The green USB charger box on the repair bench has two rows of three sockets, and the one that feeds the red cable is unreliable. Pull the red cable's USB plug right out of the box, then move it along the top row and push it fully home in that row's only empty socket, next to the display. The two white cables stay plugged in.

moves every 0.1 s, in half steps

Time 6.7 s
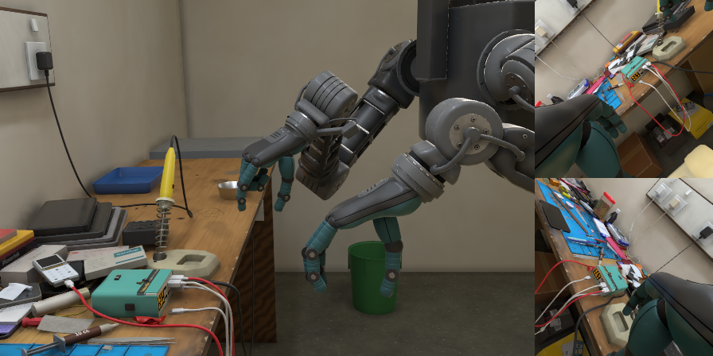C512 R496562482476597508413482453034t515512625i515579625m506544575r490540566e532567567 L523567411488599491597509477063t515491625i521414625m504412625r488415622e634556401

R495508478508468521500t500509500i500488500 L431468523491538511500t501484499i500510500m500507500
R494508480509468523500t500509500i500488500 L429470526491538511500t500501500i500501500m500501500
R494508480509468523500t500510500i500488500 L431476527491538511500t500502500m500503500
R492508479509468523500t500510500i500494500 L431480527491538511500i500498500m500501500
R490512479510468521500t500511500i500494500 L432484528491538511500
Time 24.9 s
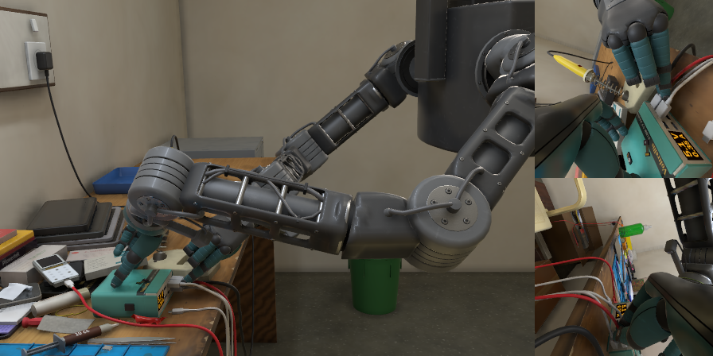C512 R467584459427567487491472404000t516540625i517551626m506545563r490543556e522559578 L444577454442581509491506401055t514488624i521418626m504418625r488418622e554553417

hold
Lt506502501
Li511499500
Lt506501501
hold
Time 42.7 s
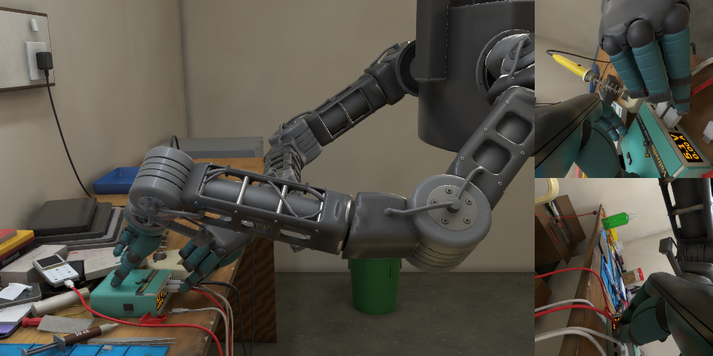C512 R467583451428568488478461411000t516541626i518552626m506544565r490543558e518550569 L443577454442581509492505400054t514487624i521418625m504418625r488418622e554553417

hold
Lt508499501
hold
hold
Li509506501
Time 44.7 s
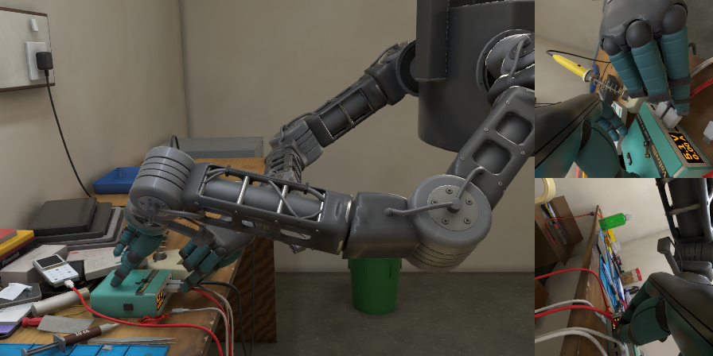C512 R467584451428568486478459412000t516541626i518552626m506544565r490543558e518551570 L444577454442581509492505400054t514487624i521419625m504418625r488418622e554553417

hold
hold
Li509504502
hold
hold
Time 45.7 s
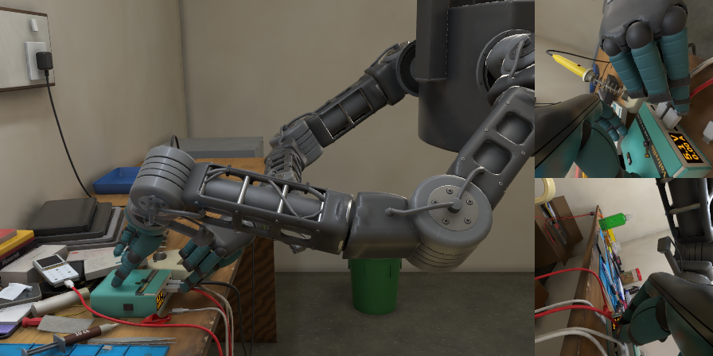C512 R467584451428568486478459412000t517541626i518552626m506544565r490543558e518551570 L444577454442581509492505400054t515488624i521419626m504418625r488418622e554553417

hold
hold
hold
hold
hold
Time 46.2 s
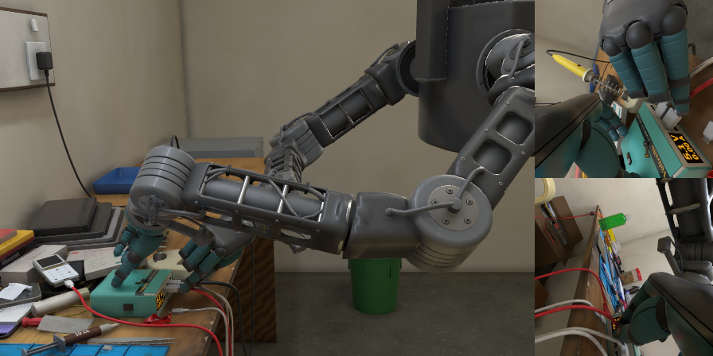C512 R467584451428568486478459412000t517541626i518552626m506544565r490543558e518551570 L444577454442581509492505400054t515488624i521419626m504418625r488418622e554553417

hold
Lt508502501
hold
hold
Li511503500
hold
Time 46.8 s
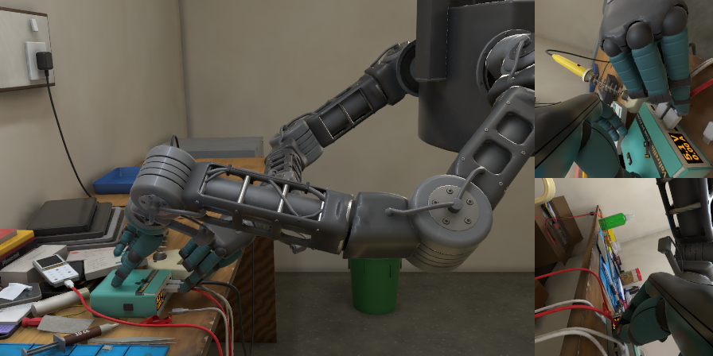C512 R467584451428568486478459412000t517541626i518552626m506544565r490543558e518551570 L444577454442581508492504400054t515487625i521419625m504418625r488418622e554553417

hold
hold
hold
hold
R487508518496504502500 Li511503501
R487508520492504502500 Lt507503500
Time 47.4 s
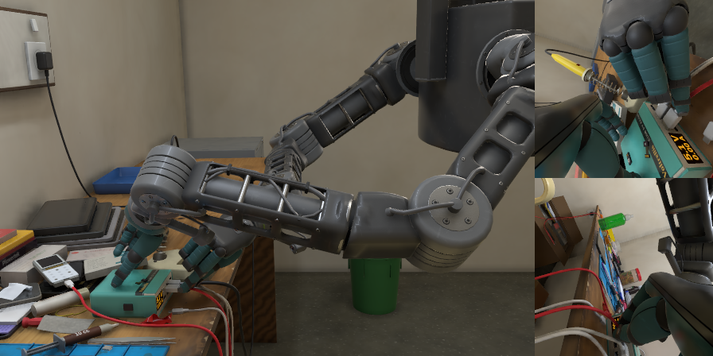C512 R467584451427567485478457412000t517541626i518552626m506544565r490543558e519552570 L444577454442581508493504400054t515487625i521418625m504418625r488418622e554553417

R485508519504504500500
R484508518516504501500
R484508518503504502500
R487508518488504504500e507514511
R487508518500504500500 Li511504501
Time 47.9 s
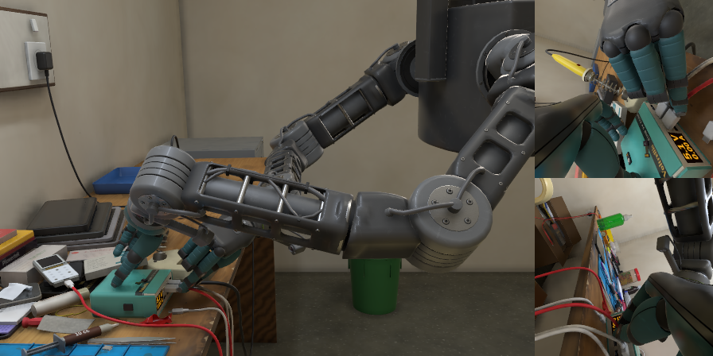C512 R466584451427566484479456413000t517541626i518552626m506544565r490543558e519552571 L444577454442581508492504400054t514487624i521418625m504418625r488418622e554553417

R485506516518504497500
R483506515509504501500
R485508516490504505500
R485510519491504504500 Lt507504501
R487508518504504500500
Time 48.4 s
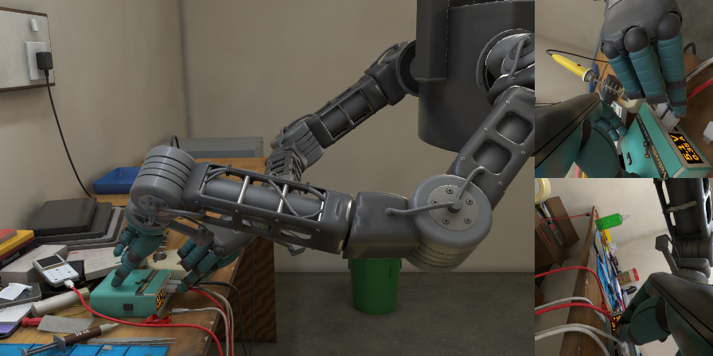C512 R466584452427567484479455413000t517541626i518552626m506544565r490543558e519552571 L444577454442581508492505400054t514488624i521419625m504418625r488418622e554553417

R485506516
hold
Lt507504500
Li512503501
hold
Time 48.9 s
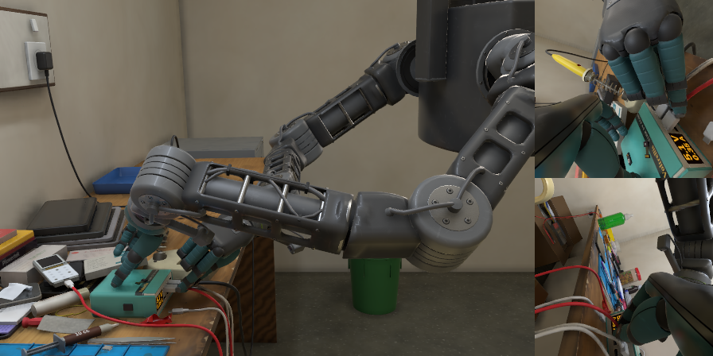C512 R466584451427567486478458412000t517541626i518552626m506544565r490543558e518551570 L444577454442581508492505400054t514488624i521419625m504418625r488418622e554553417

R485508516496504502500
R484508518493504503500
R482508517504504500500
R480506516517504499500 Li512502501
R479506518509504501500
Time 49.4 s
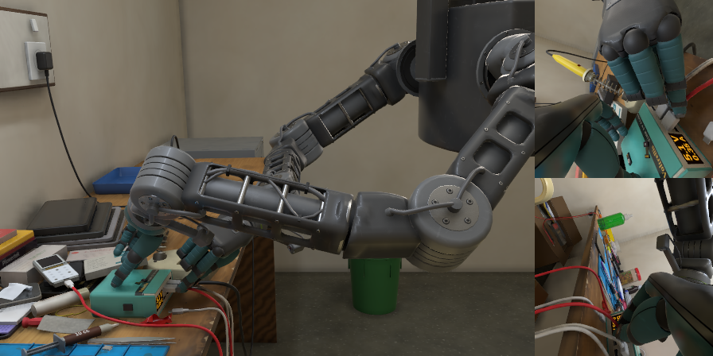C512 R466584451428568486478459411000t517541626i518552626m506544565r490543558e518551570 L444577454442581509492505400054t514488624i521419625m504418625r488418622e554553417

R479508518493504503500
R481508519493504503500 Lt507504500
R481508519503504502500
hold
hold
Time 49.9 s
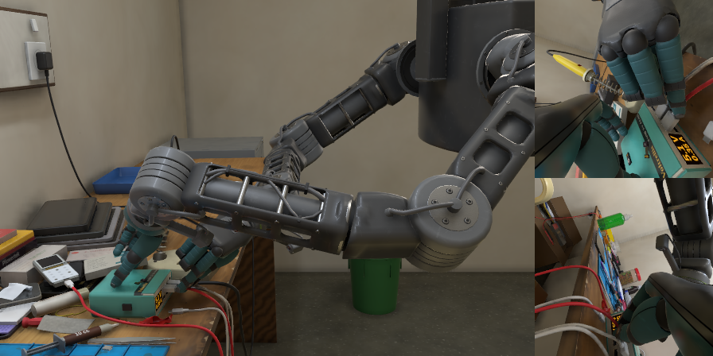C512 R465584451428567485479458412000t517541626i518552626m506544565r490543558e518551570 L444577454442581509492505400055t514488624i521419626m504418625r488418622e554553417

hold
Lt507503501
hold
Li512502500
hold
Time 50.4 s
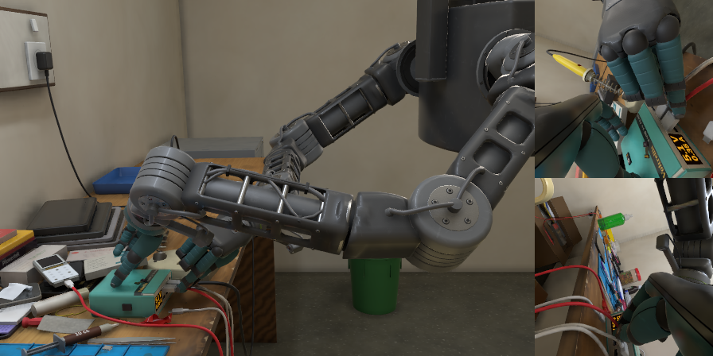C512 R465584451428567485479458412000t517541626i518552626m506544565r490543558e518551570 L444577454442581509492505400055t514488625i521418626m504418625r488418622e554553417

hold
hold
hold
R488508516e496492500
R494508513e497494498
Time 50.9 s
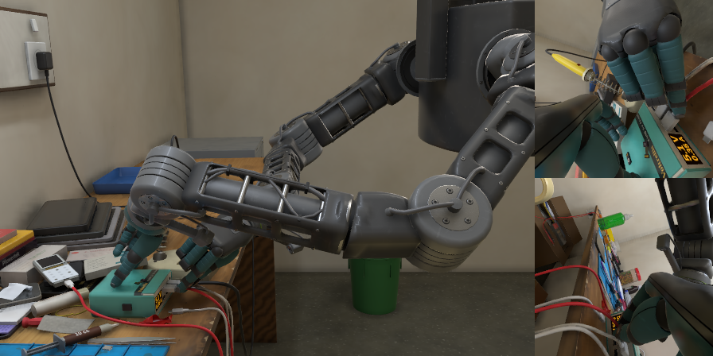C512 R465584451427567485479458412000t517541626i518552626m506544565r490543558e518551570 L443577454442581508493504400055t514488625i521418625m504418625r488418622e554553417

R501506510
R507506507 Lt507503500
Li512503501
hold
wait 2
Rt499509497i500490497m500500501r500499500
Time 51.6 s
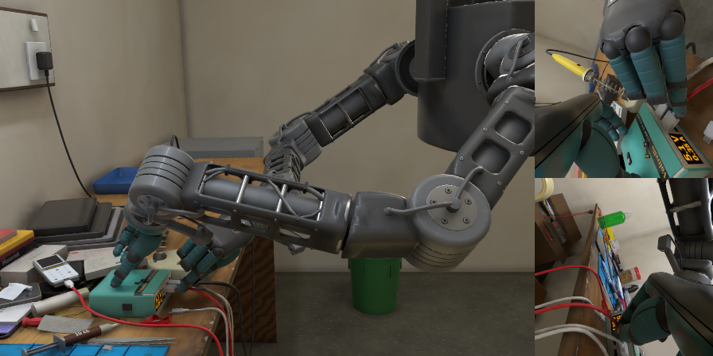C512 R466584451427567487478458412000t517541626i518552626m506544565r490543557e518551570 L443577454442581508492505400055t515488624i521418625m504418625r488418622e554553417

Rt499503498i499496498m500499504r500498503
Rt499497499i499504500m500500506r500498507
Rt499495499i499508501m500500506r500499508 Lt506502501
Rt499496499i499509500m500500506 Li512503501
Rt499496499i499510499r500500502
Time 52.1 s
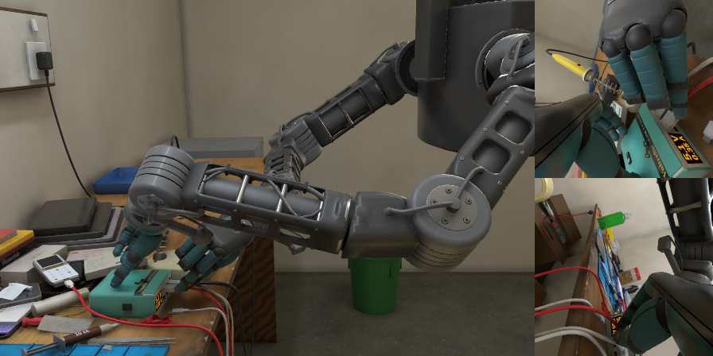C512 R466583451427567486478458412000t516539624i517555626m506544573r490541566e518551569 L443577454442581508492504400055t515488625i521418625m504418625r488418622e554553417

Rt499495499i499509497
Rt499494500i499508498 Lt506503500
Rt498495501i498507500
Rt499501501i500497501m500500499r500500499
Rt498497502i499502502m499500500r500499500
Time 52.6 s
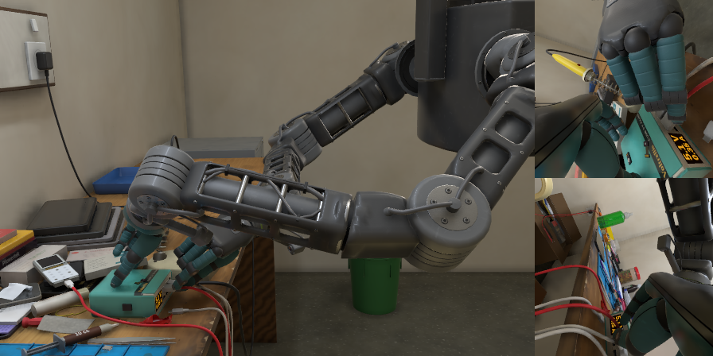C512 R465583451427567487478458412000t517540623i515562624m506544574r490540565e518551569 L443577454442581508492505400055t515488624i521418625m504418625r488418622e554553417

Ri500500501m499500500
Rt498502500i500498499m500500499r500500499 Lt505502500i512503501
Rt498495501i501496500m501500500r500501500
Rr500500501
Ri500499501m500500501r500500501
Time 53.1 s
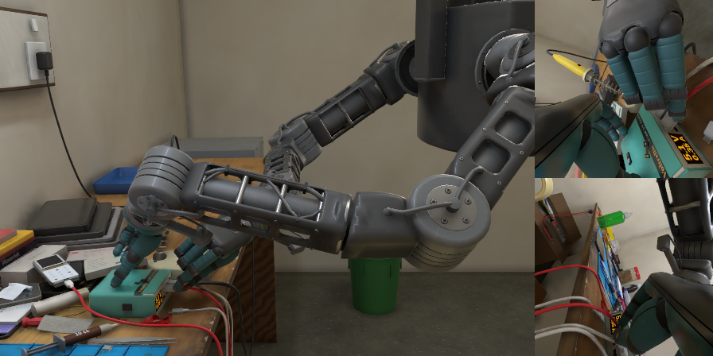C512 R465583451427567487478458412000t517540623i516560625m507544574r490540566e518551569 L443577454442581509492505400055t515488624i521418625m504418625r488418622e554553417

R510506506t498497501i500501500 L521570501t505502501
R513502506t498503500i500496499m500500499r500500498 L518562502
R518496505t498496501i500499500m499500500r500501500 L513552501
R524488503t498499500i500496499m500500499r500500499 L512540500
R534472503501500498500t498494501i500500501m500500501r500500501 L508526498
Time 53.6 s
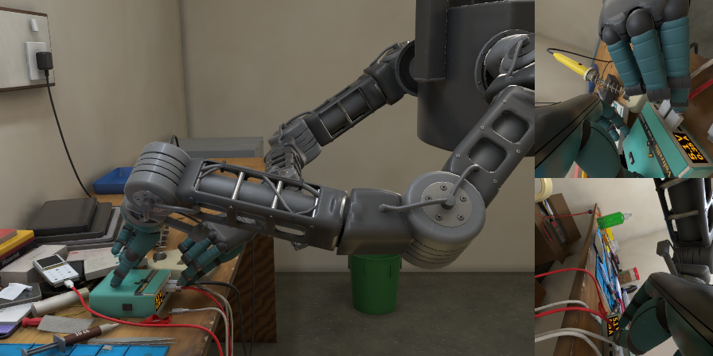C512 R467581452427567487477458412000t516539624i516557625m506544574r490540565e518551570 L443576454444582508492504400056t519490625i525419626m504418625r488418622e553552417

R542458501 L507508497t501500500
R550448503 L508486495t497498500
R553446510t500499500 L509462489t496498500i504501500
R545452514e490486512 L508436484i499499500
R532462513e491486511 L508424479i492498500
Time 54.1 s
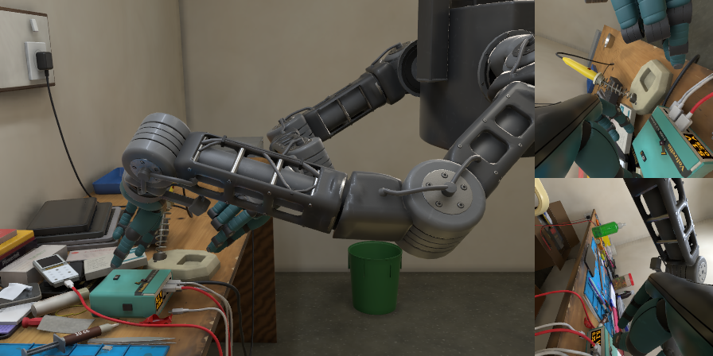C512 R479568454427567487477459412001t515535624i516558626m506544574r490540566e516548572 L445567452446584505491500400054t516488625i531420626m504418625r488418622e551548416

R521478508 L509436478i491498499
R514490504 L512454481
L509478489i496499499
L504492498
hold
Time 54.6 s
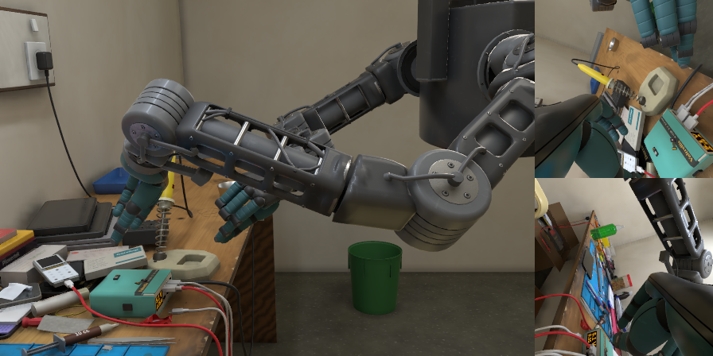C512 R482566454427567487477459412001t515535624i516558626m506544574r490540566e515547573 L447559449446584505491500400055t515488625i521418625m504418625r488418622e551544413

L498500499
hold
hold
hold
R496500500
R492498497
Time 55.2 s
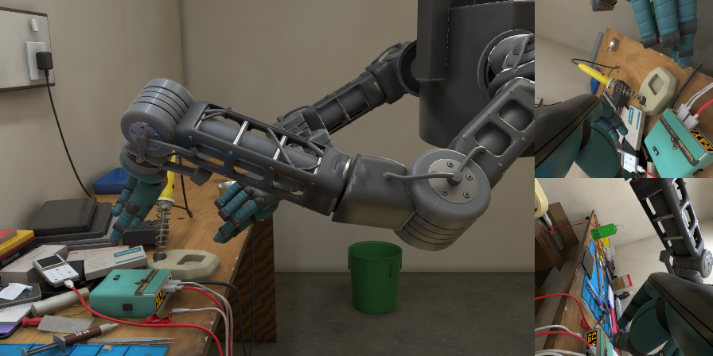C512 R481566454427567488477459412001t515535624i516558626m506544574r490540566e515547573 L446558449446584505491500400055t515488625i521418625m504418625r488418622e551544413

R493498496
hold
R498500499
hold
hold
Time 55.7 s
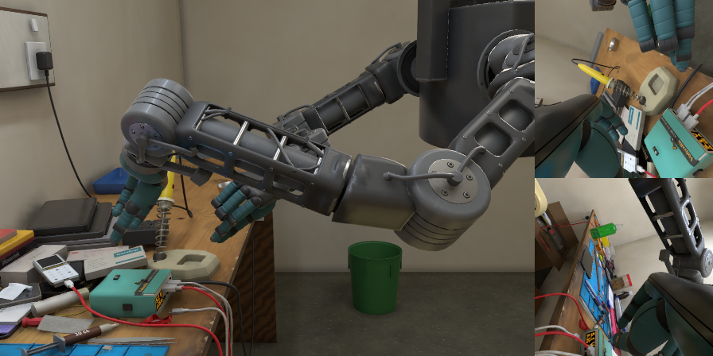C512 R480565454427567488477459412001t515535624i516558626m506544574r490540566e515546572 L446559449446584505491500400055t515488625i521418625m504418625r488418622e551544413

hold
hold
hold
hold
hold
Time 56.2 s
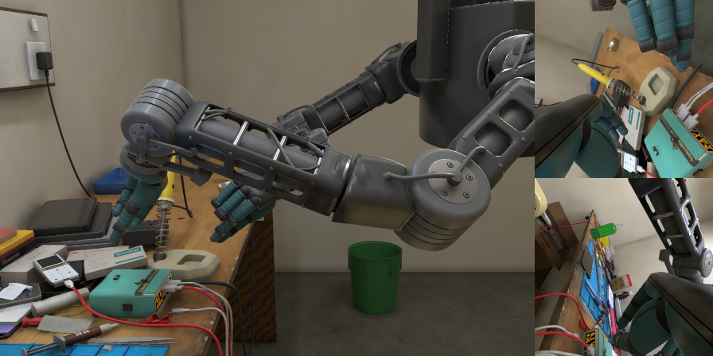C512 R480565454427567488477459412001t515535624i516558626m506544574r490540566e515546572 L446559449446584505491500400055t515488625i521418625m504418625r488418622e551544413

done
